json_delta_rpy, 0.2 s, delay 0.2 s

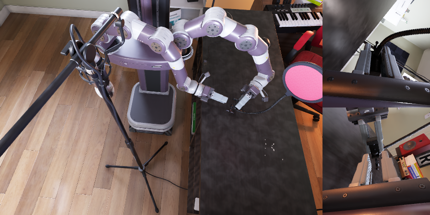R 270 437 840, 26 96 -15, 42 3 91, 24. L 291 511 822, 73 -60 -32, 42 3 91, 24. Camera 807 174 1730, -46 -6 -89, -11 99 -1

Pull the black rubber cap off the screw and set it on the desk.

{"right": {"position": {"x": 2.9, "y": 14.0, "z": -3.4}}, "left": {"grip": 0.00}}
